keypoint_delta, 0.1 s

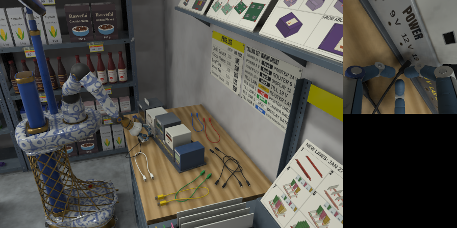R -160 910 1445, 65 70 30, 69 -36 -63, 18, tips 0 -17 132, 14 9 133, -15 8 132. Base. Camera 1790, -1 46 89, 100 2 0

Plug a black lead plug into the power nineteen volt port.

R501502500502498498496502503t500499500i500500500m500500500 B500500500
